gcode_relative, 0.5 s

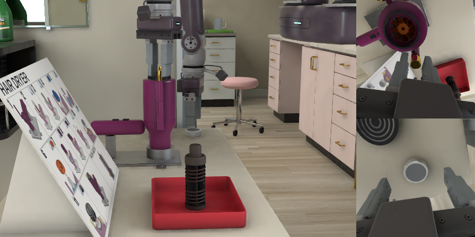R 357 -267 53, 0 -1 -100, -26 -97 0, 94. L 463 38 228, 1 0 -100, -83 56 -1, 26. Base. Camera 499 1253 361, -6 -98 -20, -100 7 0

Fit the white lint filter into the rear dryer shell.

T2 G91 G1 X-0.6 Y-0.1 Z0.1 A0.1 B0.1 C59.7 S26.1
